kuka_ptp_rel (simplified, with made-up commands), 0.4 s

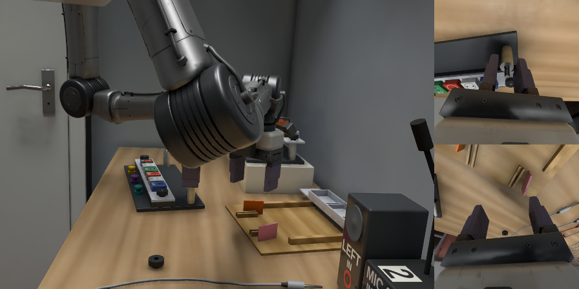R joints 16 30 -53 111 30 -96 23, 345 -138 120, 0 0 -100, 54 -84 0, 69. L joints -2 11 -46 106 6 -96 26, 270 43 68, 0 0 -100, -37 -93 0, 28. Torso joints 550. Camera -14 -864 362, 35 91 -21, 94 -34 6

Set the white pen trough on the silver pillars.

R: PTP_REL {A1 11.30, A2 -3.35, A3 -3.32, A4 -15.73, A5 6.43, A6 5.78, A7 -23.11}
L: PTP_REL {A1 0.88, A2 4.40, A3 5.60, A4 10.83, A5 5.21, A6 -8.78, A7 -1.91}
L: GRIP(27.5)
